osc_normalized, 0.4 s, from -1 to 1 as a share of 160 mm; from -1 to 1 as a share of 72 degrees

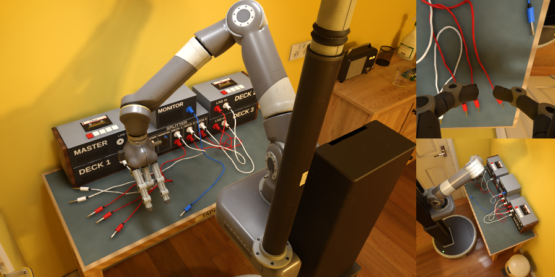R 442 256 111, -6 5 -100, -100 0 6, 20, tips 0 -23 158, 30 125 157, 0 21 160, -30 124 157. Camera -363 570 996, 63 -45 -63, -55 -83 4

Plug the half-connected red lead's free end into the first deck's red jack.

[-0.213, 0.443, -0.205, -0.026, -0.006, 0.273, 0.73, 0.000, 0.000, 0.000, 0.000, 0.000, 0.000, 0.000, 0.000, 0.000, 0.000, 0.000, 0.000]
